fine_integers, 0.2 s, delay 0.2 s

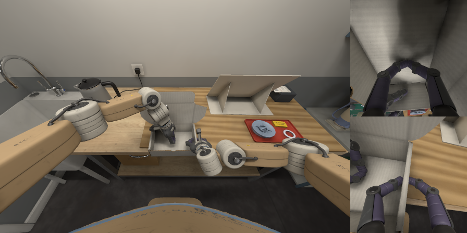R 415 -111 52, 74 1 -67, 10 -99 10, 5, tips 0 -19 143, 0 3 144. L 429 6 33, 6 -25 -97, 100 3 5, 0, tips 0 3 144, 0 -7 145. Base. Head 0 48. Camera 94 -2 595, 67 0 -75, 0 -100 0
41535,-11135,5245,28175,1978,12589,487,0,-1895,14292,0,252,14360,42908,646,3285,20355,20847,-2045,0,0,294,14449,0,-658,14503,0,0,0,16,8393

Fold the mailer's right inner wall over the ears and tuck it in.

41425,-10691,5204,28229,2022,12646,0,0,-120,13578,0,-3314,11838,42870,642,2712,20379,20830,-2070,0,0,-2198,12784,0,3003,11914,-2,-11,0,35,8375
